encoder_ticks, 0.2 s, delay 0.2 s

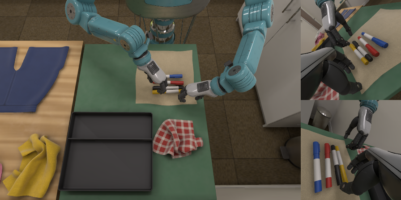R joints 35 24 -47 107 32 -69 7, 461 -56 51, 1 0 -100, 71 71 0, 38, tips 15 20 124, 21 73 126, 4 73 126. L joints 49 17 -40 70 70 -77 -65, 516 85 36, 0 -2 -100, 2 100 -2, 38, tips 15 -20 125, 22 -73 125, 4 -73 126. Torso joints 289. Base. Camera 795 -90 699, -38 1 -93, 2 100 1
2441,2324,1512,3268,2410,1262,2130,38,15,20,124,21,73,126,4,73,126,2601,2242,1596,2842,2848,1168,1306,38,15,-20,125,22,-73,125,4,-73,126,289,0,0,2048

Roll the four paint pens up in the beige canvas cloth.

2559,2369,1496,3092,2759,1319,1715,38,15,20,124,21,73,126,4,73,126,2600,2242,1597,2842,2849,1168,1305,38,15,-20,125,22,-73,125,5,-73,126,289,0,0,2048
